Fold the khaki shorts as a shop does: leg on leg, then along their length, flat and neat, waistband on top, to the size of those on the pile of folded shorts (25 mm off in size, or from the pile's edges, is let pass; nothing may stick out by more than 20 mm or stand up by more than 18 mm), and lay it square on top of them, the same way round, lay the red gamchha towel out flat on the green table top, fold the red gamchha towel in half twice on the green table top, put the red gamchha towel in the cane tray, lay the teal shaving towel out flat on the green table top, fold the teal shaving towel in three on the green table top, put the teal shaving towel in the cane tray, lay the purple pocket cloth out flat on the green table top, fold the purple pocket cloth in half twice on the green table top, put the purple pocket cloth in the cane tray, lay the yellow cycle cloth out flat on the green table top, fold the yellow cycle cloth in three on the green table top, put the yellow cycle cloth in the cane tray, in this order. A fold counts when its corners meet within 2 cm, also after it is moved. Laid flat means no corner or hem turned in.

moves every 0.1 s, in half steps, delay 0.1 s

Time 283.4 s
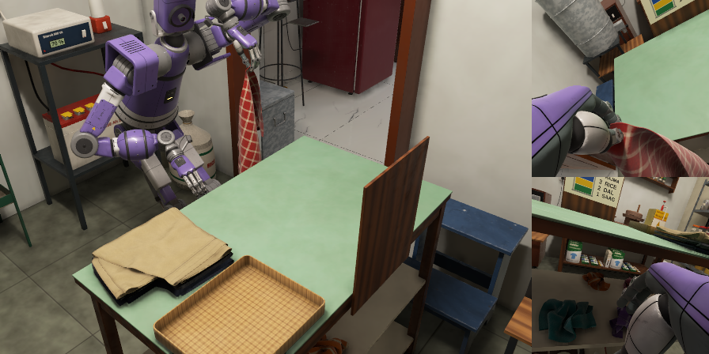C533 R431764644546587483528468410064t515507624i521586625m504586625r488586622e329721656 L474661681495600502407495536000t517433616i521423625m504426624r487427621e503623744

R481516519509520489500 L479508479500482498500e474470469
R481516519509520489500 L479508479500482498500e478478465
R481516519509520487500 L479508479498482498500
R483516519509520487500 L479508479498482498500
R485516519509520489500 L479508479500482498500
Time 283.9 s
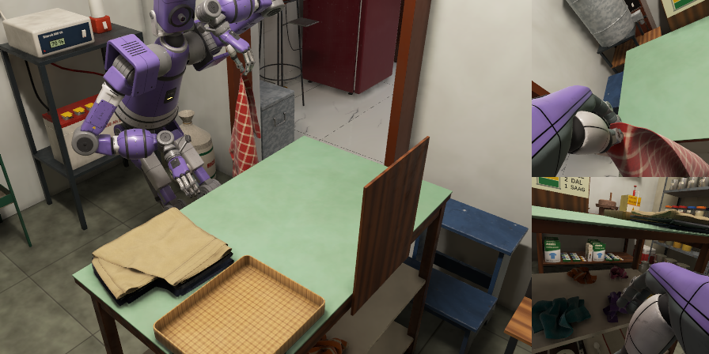C533 R426768649551584481507474404064t515507624i521586625m504586625r488586622e327723666 L469663675497600501402497521000t517433616i521423625m504426624r487427621e497618734

R487516517509518489500 L481506479500482500500m500507498
R489516517509518489500 L481506479500482498500
R489516517509520489500e502508528 L481508479500482498500
R493516514509520487500 L481506481500482498500
R497516516507518486500 L483506483498484498500
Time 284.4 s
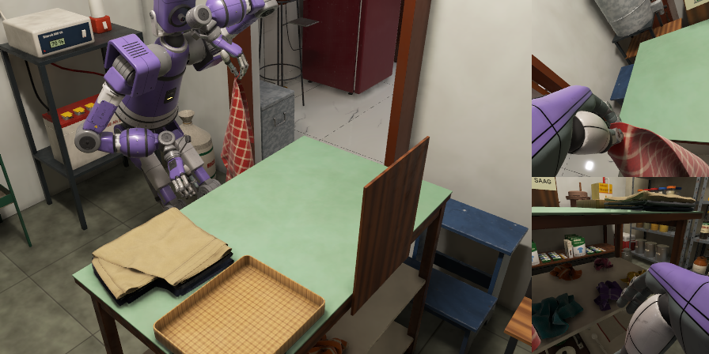C533 R424772653556580478488482402064t515507624i521586625m504586625r488586622e327725675 L464665670498600501400498504000t517433616i521423625m504426624r487427621e491616725

R501516522507518486500 L483506483500486498500
R508518530505518484500 L483506483500486500500
R516518535503518484500 L483506485500486500500
R522518541503518484500 L485506485500486498500e475490479
R529516544505518484500e536518564 L485504485500486498500e471484482
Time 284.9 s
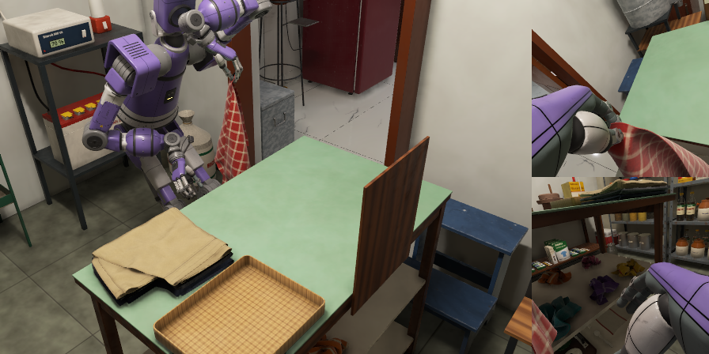C533 R427776661563572472470489405064t515507624i521586625m504586625r488586622e332729687 L459667666499600500400499491000t517433616i521424625m504426624r487427621e485615718

R526514538503516486500 L487504487500490498500e473484488
R520512531503510490500 L489502491500492500500e480486493
R513506517502506494500 L496502494e486490497
R506502508
hold
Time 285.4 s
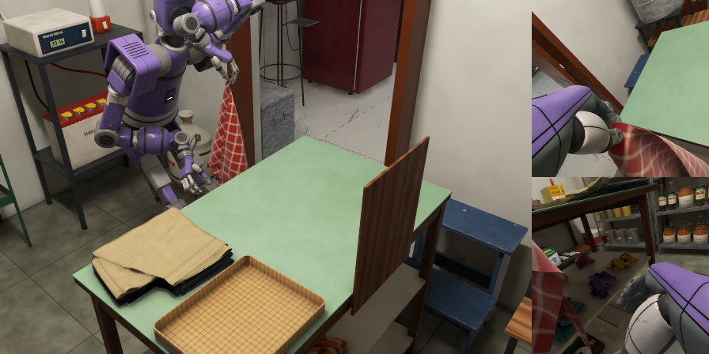C533 R431778667566567467461494408064t515507624i521586625m504586625r488586622e338731695 L457667664500600500401500485000t517433616i521424625m504426624r487427621e481612716

hold
hold
hold
hold
hold
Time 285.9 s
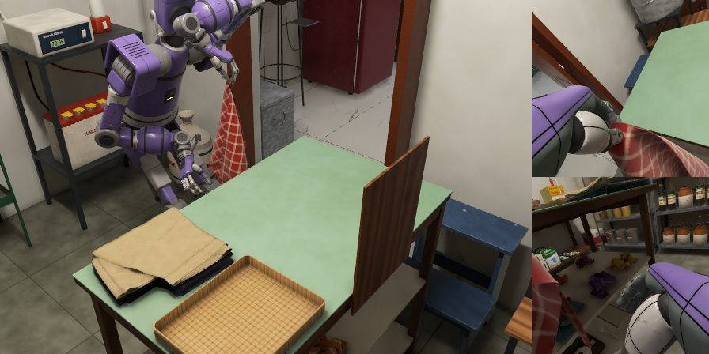C533 R431778667566568468461494408064t515507624i521586625m504586625r488586622e338731695 L457667664500600500401500485000t517433616i521424625m504426624r487427621e481612716

hold
hold
hold
hold
hold
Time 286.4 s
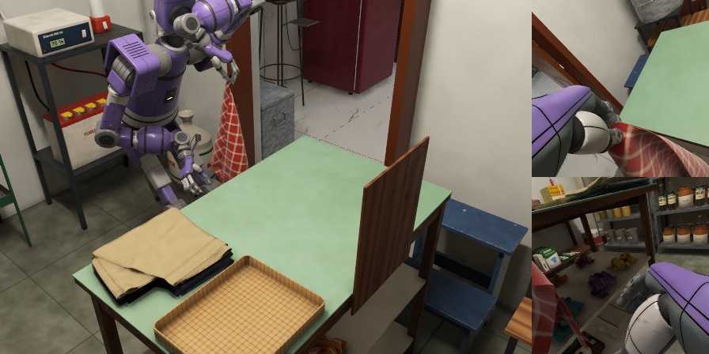C533 R431778667566568468461494408064t515507624i521586625m504586625r488586622e338731695 L457667664500600500401500485000t517433616i521424625m504426624r487427621e481612716

hold
hold
hold
hold
hold
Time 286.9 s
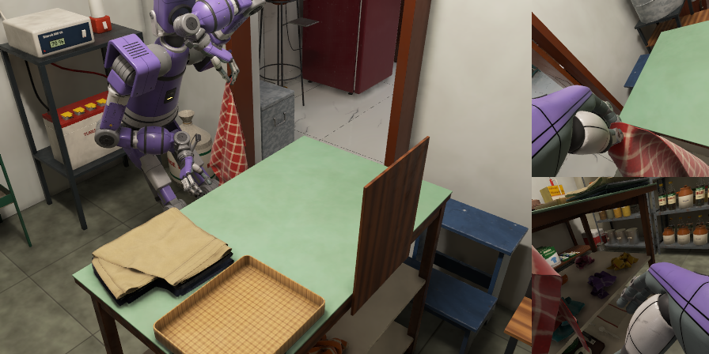C533 R431778667566568468461494408064t515507624i521586625m504586625r488586622e338731695 L457667664500600500401500485000t517433616i521424625m504426624r487427621e481612716

hold
hold
hold
hold
hold
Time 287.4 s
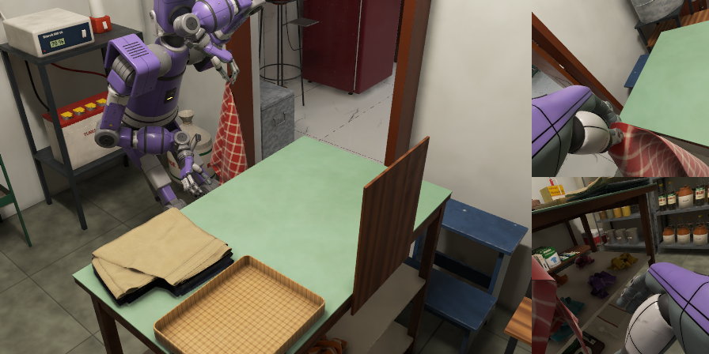C533 R431778667566568468461494408064t515507624i521586625m504586625r488586622e338731695 L457667664500600500401500485000t517433616i521424625m504426624r487427621e481612716

hold
hold
hold
hold
hold
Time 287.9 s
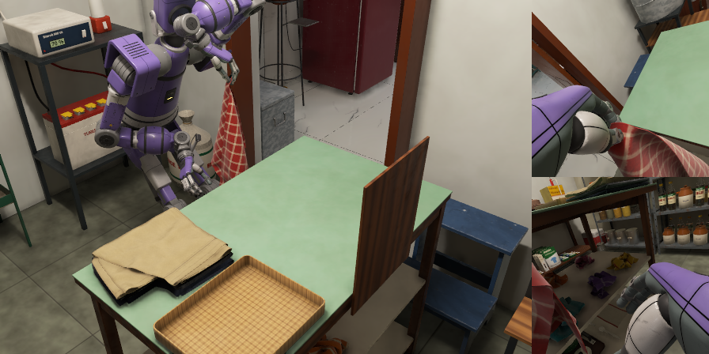C533 R431778667566568468461494408064t515507624i521586625m504586625r488586622e338731695 L457667664500600500401500485000t517433616i521424625m504426624r487427621e481612716

hold
hold
hold
hold
hold
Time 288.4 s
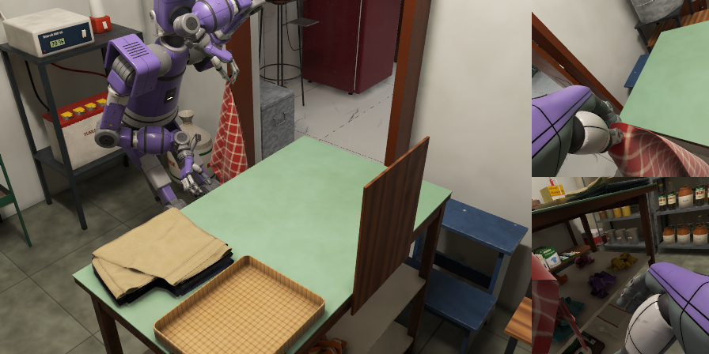C533 R431778667566568468461494408064t515507624i521586625m504586625r488586622e338731695 L457667664500600500401500485000t517433616i521424625m504426624r487427621e481612716

hold
hold
hold
hold
hold
hold
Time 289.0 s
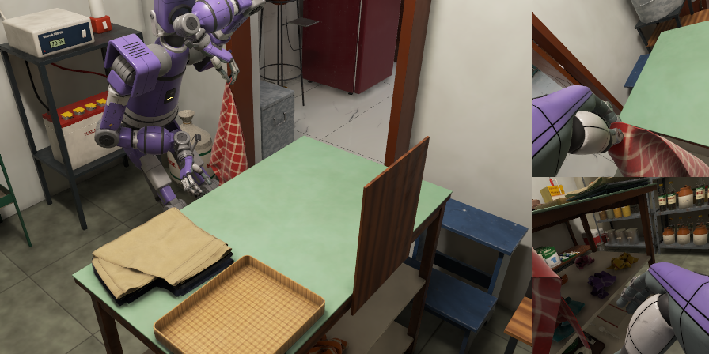C533 R431778667566568468461494408064t515507624i521586625m504586625r488586622e338731695 L457667664500600500401500485000t517433616i521424625m504426624r487427621e481612716

hold
hold
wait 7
R506500500500502498500t500505500i500496500m500496500r500496500
R516502497500504498500i500490500m500495500r500491500
R526502494500506498500t500505500i500495500m500495500r500496500
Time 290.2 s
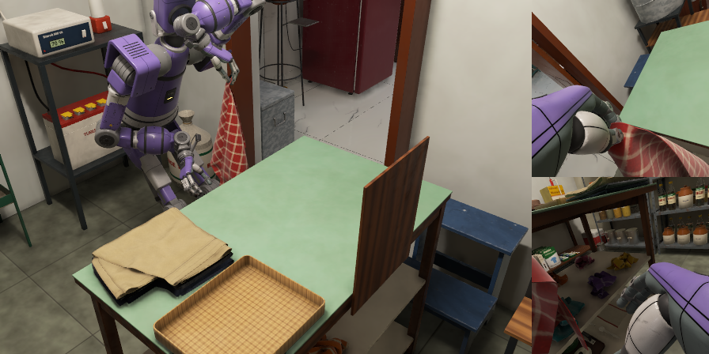C533 R432778667567567467460494408061t515509624i521584625m504584625r488584622e340732696 L457667664500600500401500485000t517433616i521424625m504426624r487427621e481612716

R532504492502508496500t500504500i500495500m500495500r500495499
R534506492502510496500t500504500i500497500m500495500r500497499
R531508490500510496500t500504500
R531508488500508496500t500500499i500499500m500499500
R527510488500506498500t500507499i500495499m500498499
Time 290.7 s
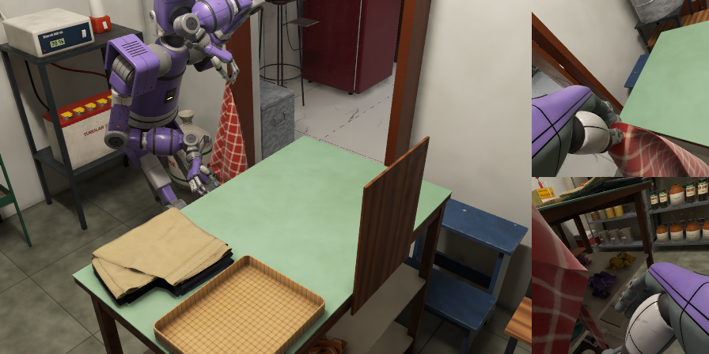C533 R440780665566565462453496412047t515515624i521577625m504577625r488577621e349735699 L457667664500600500401500485000t517433616i521424625m504426624r487427621e481612716

R527514488t500501500i500499500m500499500
R523518489502502500500t500505500i500497500m500498500
R523522487t500499501i500502501m500500501
R521524487500500500500i500502500
R517520487
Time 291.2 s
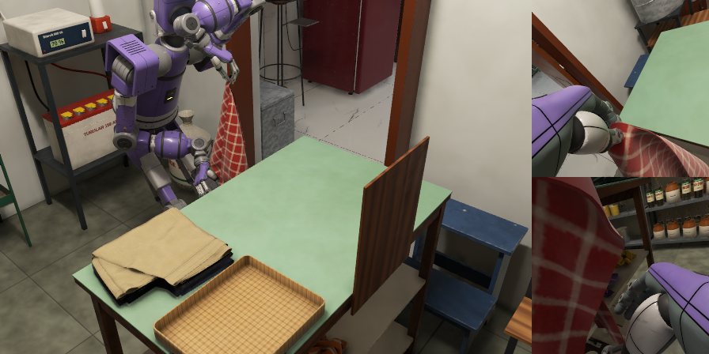C533 R447784662565565461451497413042t515518624i521575626m504576625r488577621e357737698 L457667664500600500401500485000t517433616i521424625m504426624r487427621e481612716

R512516491
R506508496
hold
hold
Rt500504500i500497500m500496500r500498500
Rt500506500i500495500m500494500r500496500
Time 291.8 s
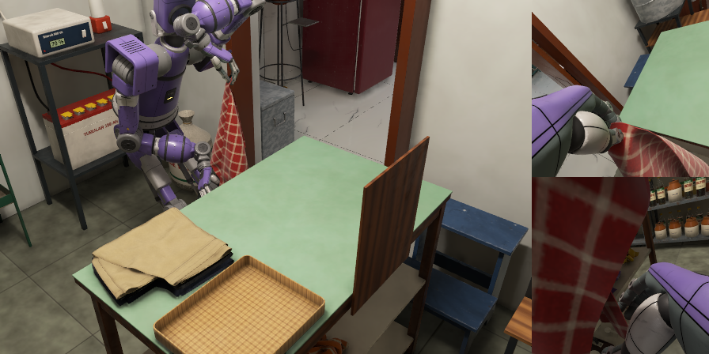C533 R449787660565565461451496413044t515517625i521576625m504576626r488577621e359738697 L457667664500600500401500485000t517433616i521424625m504426624r487427621e481612716

Rr499496500
Rt500505500i500495500m500494500r499496500
Rt500505500i500495500m500494500r500496500
Rt500505500i500495500m500494500r500496500
Rt500505500i500495500m500494500r500496500
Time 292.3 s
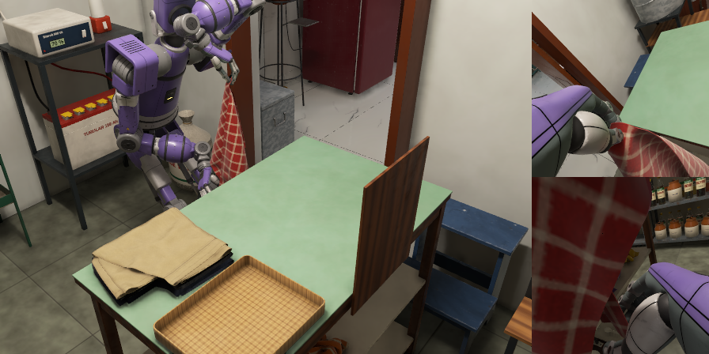C533 R449787660565565461451496413028t515525625i521569625m504567626r487571621e359738697 L457667664500600500401500485000t517433616i521424625m504426624r487427621e481612716

Rt500505500i500495500m500494500r500496500
Rt500505500i500495500m500494500r500496500
Rt500505500i500495500m500494500r500496500
Rt500505499i500495500m500494499r500496500
Rt500505499i500495500m500494499r500496500
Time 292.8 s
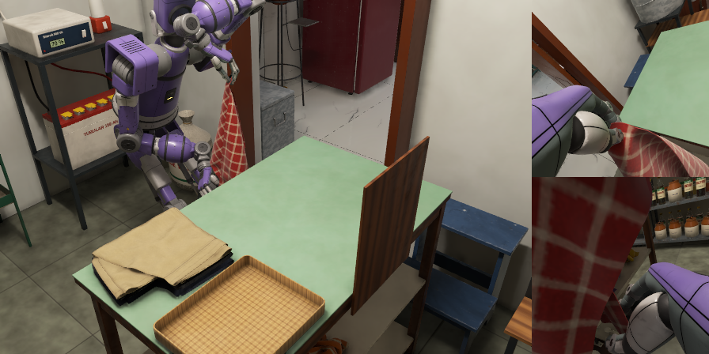C533 R449787660565565461451496413012t515532625i521561625m504558626r487565621e359738697 L457667664500600500401500485000t517433616i521424625m504426624r487427621e481612716

Rt500505500i500495500m500494500r500496500
Ri500495500m500495500r500496500
Rt500503500i500495500r500496500
Rt500505500i500494500m500495500r500496500
Rt500505500i500494500r500496500
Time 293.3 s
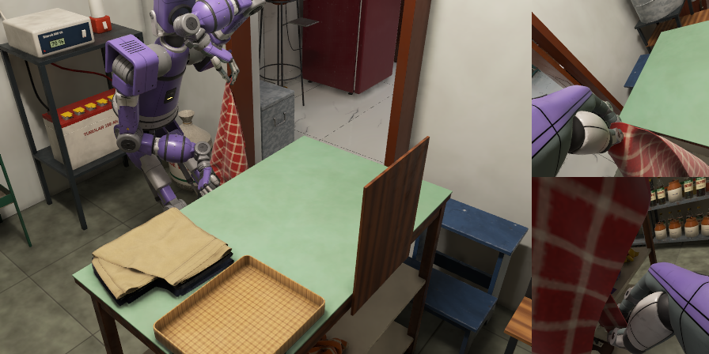C533 R449787660565565461451496413000t515538625i521554626m504551625r487559621e359738697 L457667664500600500401500485000t517433616i521424625m504426624r487427621e481612716

Ri500494499r500496500
Rt500508499i500494498m500497499r500496500
Rt500511497i499493498m500496498r500493500
Rt502524490i498485494m501492495r500492500
Rt504536482i497477490m501488493
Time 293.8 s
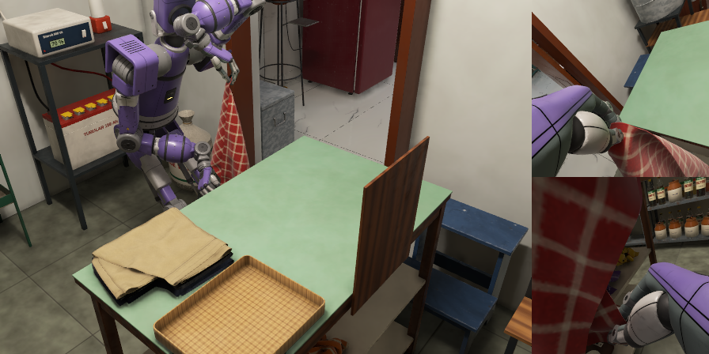C533 R449787660565565461451496413000t515538626i521552626m504549627r487552622e359738697 L457667664500600500401500485000t517433616i521424625m504426624r487427621e481612716

Rt505539479i498476488m501487492
R502500500m500487493
Ri497478489
R502500498
hold
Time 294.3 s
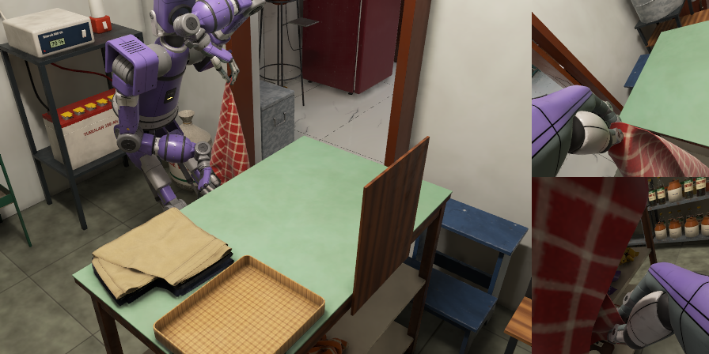C533 R449787660565565461451496413000t516539625i522551626m505548626r487547621e359738697 L457667664500600500401500485000t517433616i521424625m504426624r487427621e481612716

hold
R502500500
hold
R502500498
hold
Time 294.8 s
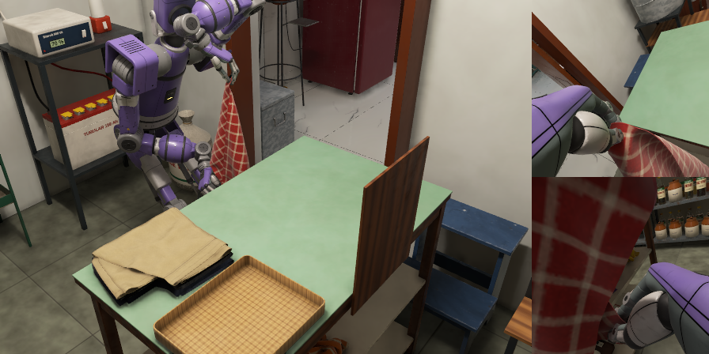C533 R449787660565565461451496413000t516540625i522551626m505548626r487547621e359738697 L457667664500600500401500485000t517433616i521424625m504426624r487427621e481612716

R502500498
hold
hold
hold
R502500500
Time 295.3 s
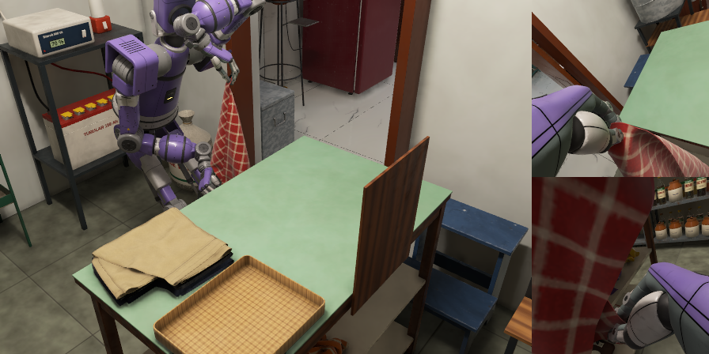C533 R450787659565565461451496413000t516540625i522551626m505548626r487547621e359738697 L457667664500600500401500485000t517433616i521424625m504426624r487427621e481612716

hold
hold
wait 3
R493496490502496504500 L502500504500502500500
R487490479504490508500e474498475 L507500510498506500500
R480484467507484514500e462496462 L511502515496510502500
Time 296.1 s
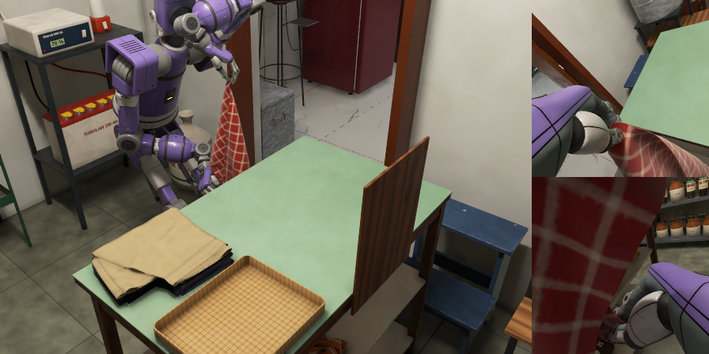C533 R449786658565567464454497411000t516540625i522551626m505548626r487547621e357738695 L458667665500600500401500487000t517433616i521424625m504426624r487427621e482612717

R476476459507478518500 L515504521496512502500
R475472457507476520500 L517504523496514502500
R477470457509476519500 L519504521496516502500
R477468455509476521500 L519504523496516502500
R479468457509476519500 L519504523496514502500
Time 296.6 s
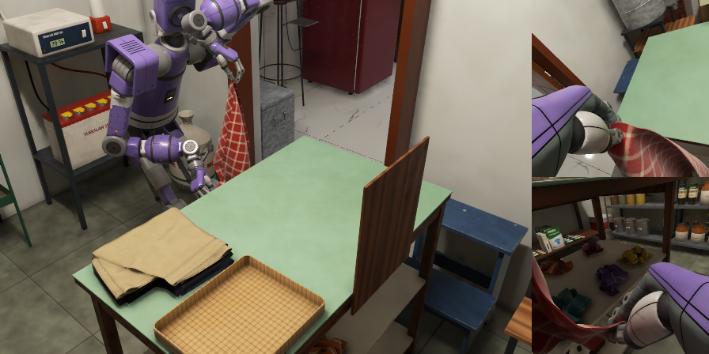C533 R442780648558579482473498404000t516540625i522551626m505548626r487547621e346736683 L462668670497600496400497500000t517433616i521424625m504426624r487427621e489613726

R482466459507476520500e474484429 L519506523496514500500
R482466459507476520500t504537480 L521506523496514500500
R484464459507476522500 L521508523496514502500
R484462461505476522500 L522508525496514504500
R486458461503476522500 L524508525496514504500
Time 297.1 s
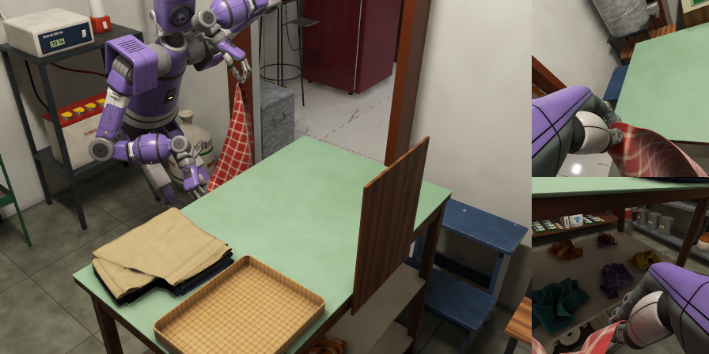C533 R437771638545589499495501400000t516540625i522551626m505548626r487547621e341731665 L468670676495600493401496512000t517433616i521424625m504426624r487427621e497617736

R486458459503476522500 L524510525496514502500
R488456461505476522500 L526512525496514502500
R488452459505476522500e503466424 L528512526496514502500
R488450459505476522500e508464425 L528512526496514502500
R488452461503478522500e510464431 L528514524498514502500
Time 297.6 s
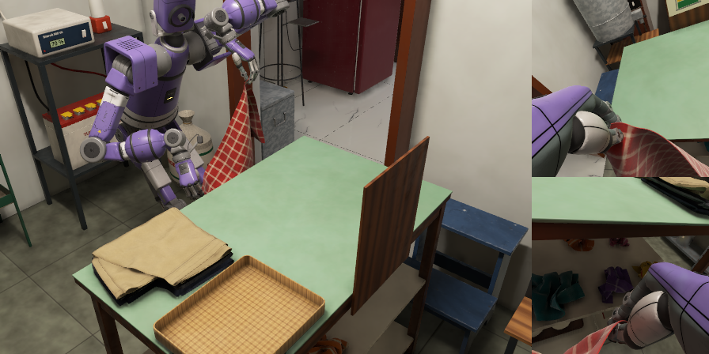C533 R433759628526596510516506401000t515541625i522552626m505548626r487547621e341723647 L474673682491599490403494525000t517433616i521423625m504426624r487427621e504623749

R490450463503476522500 L527514522498514504500
R492448464505476522500 L530514524496512504500
R494446466505476522500 L530514524496512502500
R494446470503476522500 L528514524496514502500e510530562
R496444472503476522500 L528516524496514502500e506532562
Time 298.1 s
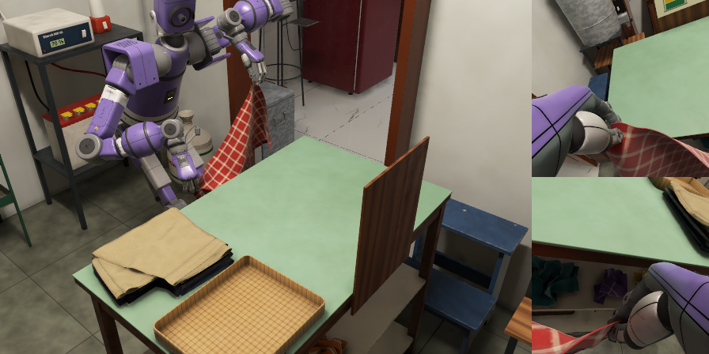C533 R430746619504599516535514407000t515541625i522552626m505548626r487547621e346714632 L481677688487599489407492537000t517433616i521423625m504426624r487427621e509632764

R499444478503478522500 L527516522496514502500e504534560
R501442482499480520500 L527516522498514504500
R501442486495480516500e532464460 L527516520498512504500
R501440488491480515500e523446453 L527516520498512506500
R499438488489482513500e519436453 L525516521498512506500
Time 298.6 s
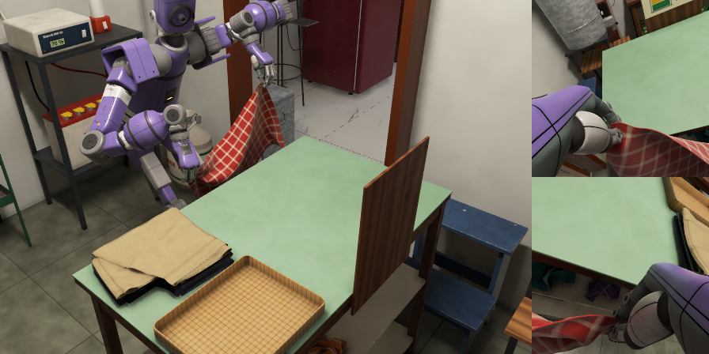C533 R429731615485598513549519415000t515541625i522552626m505548626r487547621e354705621 L488681694482598489413490548000t517433616i521424625m504426624r487427621e509641778

R499436488489484513500e519434457 L527516520498514504500
R499434490489484513500e520434461 L527518518498514504500
R502432492489484513500e524438467 L527518518498512506500
R502432492489482513500e522436471 L527518518498512506500
R502428494489482513500e523438475 L527520518498514504500
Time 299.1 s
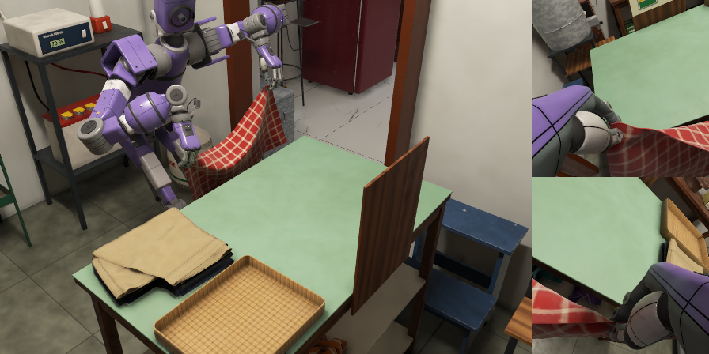C533 R428714612473596499559516421000t515541625i522552626m505548626r487547621e359688611 L495685699476597490420486558000t517433616i522424625m504426624r487427621e506649790

R502426494489482513500e523434477 L529520516498514504500
R504426496489484513500e523428479 L527520516500512504500
R502426496489484513500e519420483 L527520516500512506500
R502436498491486511500e509428487 L523516513498510504500
R502454500494490506500e506448494 L517512509498508502500
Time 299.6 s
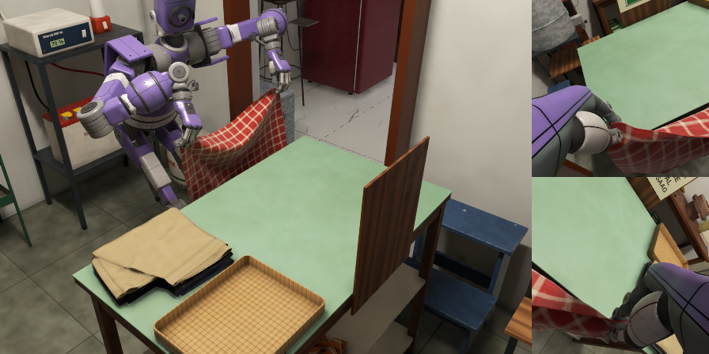C533 R429695610463592485568516429000t515541625i522552626m505548626r487547621e364670606 L501690703471595492427484567000t517433616i522424625m504426624r487427621e503654798

R502476500e504474498
Re502490500 L502502502
R500500500500500500500
hold
R500500500
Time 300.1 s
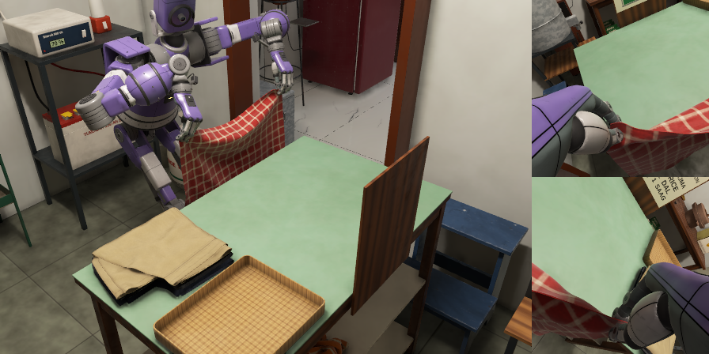C533 R429692610462591484570516430000t515541625i522552626m505548626r487547621e364666606 L502691703471595492429484568000t517433616i522424625m504426624r487427621e502655799

hold
hold
hold
hold
hold
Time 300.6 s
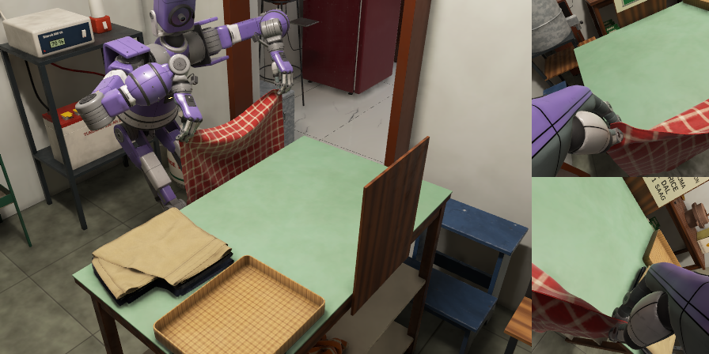C533 R429692610462591484570516430000t515541625i522552626m505548626r487547621e364666606 L502691703471595492429484568000t517433616i522424625m504426624r487427621e502655799

hold
hold
hold
hold
hold
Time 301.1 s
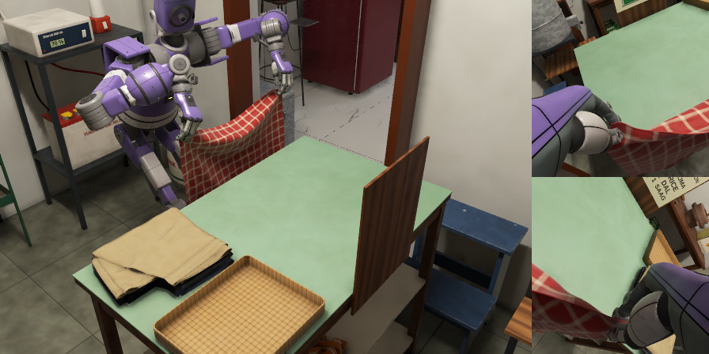C533 R429692610462591484570516430000t515541625i522552626m505548626r487547621e364666606 L502691703471595492429484568000t517433616i522424625m504426624r487427621e502655799

hold
hold
hold
hold
hold
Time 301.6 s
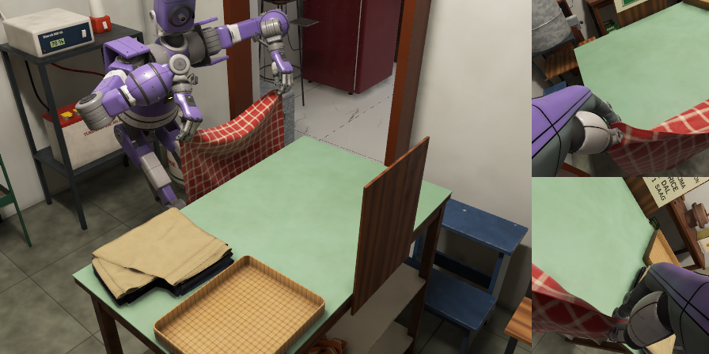C533 R429692610462591484570516430000t515541625i522552626m505548626r487547621e364666606 L502691703471595492429484568000t517433616i522424625m504426624r487427621e502655799

hold
hold
R498510496 L502510502
R496520492e486496503 L504520504
R495532488e480498503 L508532506500500502500
R497540486e478502503 L512540505
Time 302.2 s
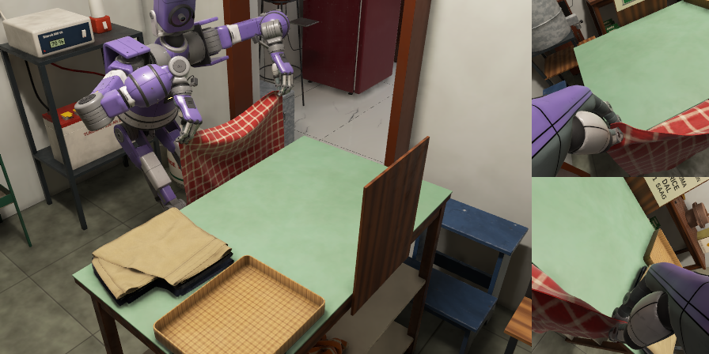C533 R428695609462591484569516430000t515541625i522552626m505548626r487547621e362666606 L503694704471595492429484568000t517433616i522424625m504426624r487427621e502656800

R499546486 L514546501
R501544486 L514544497
R505542486 L514544495500500498500
R509542487498498498500 L516544493
R513540487 L515542489498500498500
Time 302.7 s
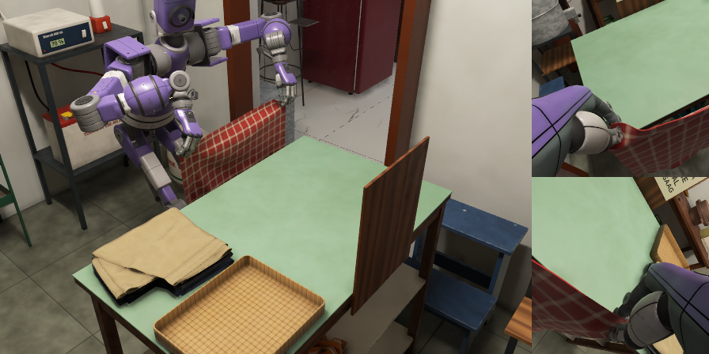C533 R429706605462591484569516430000t515541625i522552626m505548626r487547621e359670607 L506705703471595492429483568000t517433616i522424625m504426624r487427621e502659800

R517540485498498498500 L517540487498500496500
R519540483 L521540485498498496500
R521540481498500498500 L523538483
R519530483 L519532485
R513522487498498498500 L515522489498500498500
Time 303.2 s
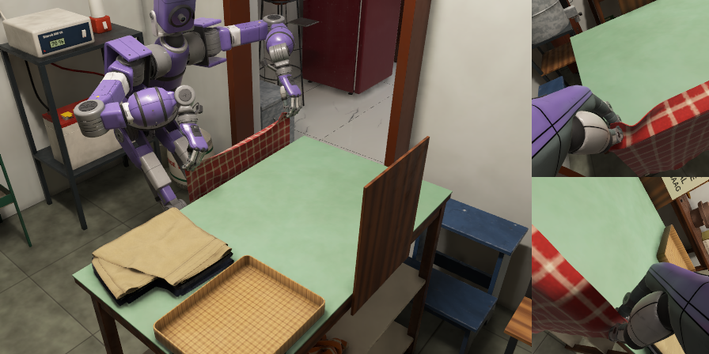C533 R433716601464591482570514430000t515541625i522552626m505548626r487547621e361674607 L511716699472596491428485568000t517433616i522424625m504427624r487427621e504662796

R506512494 L508512494
hold
R500500500 L500500500
hold
hold
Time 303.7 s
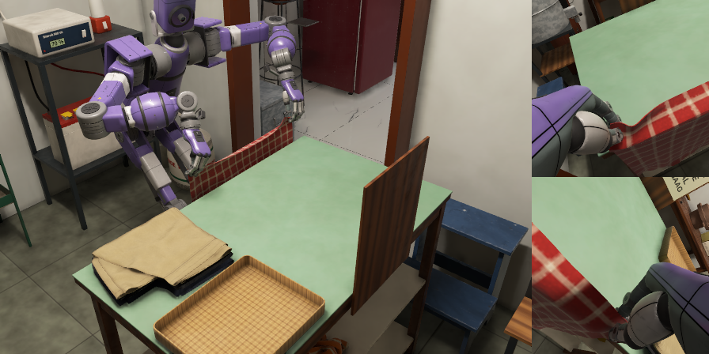C533 R435719600464592481571513431000t515541625i522552626m505548626r487547621e361674607 L513718698473596490428487568000t517433616i522424625m504427624r487427621e505662795

hold
hold
hold
hold
hold
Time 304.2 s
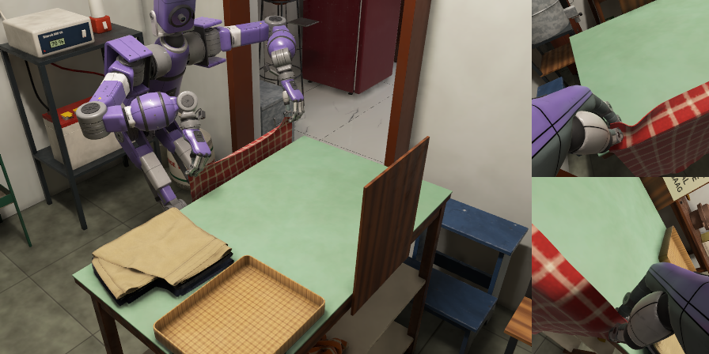C533 R435719600465592481571513431000t515541625i522552626m505548626r487547621e361674607 L513718698473596490428487568000t517433616i522424625m504427624r487427621e505662795

hold
hold
hold
hold
hold
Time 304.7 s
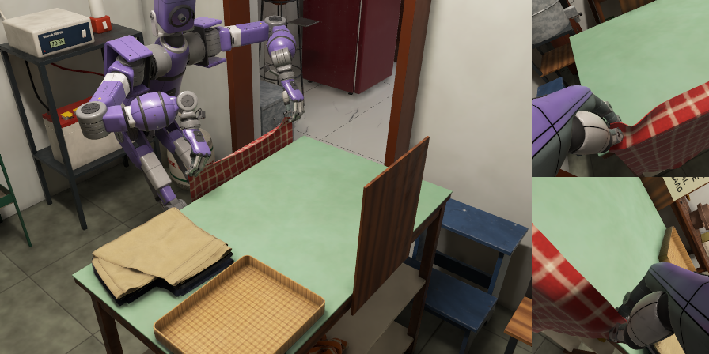C533 R435719600465592481571513431000t515541625i522552626m505548626r487547621e361674607 L513718698473596490428487568000t517433616i522424625m504427624r487427621e505662795

hold
hold
hold
hold
hold
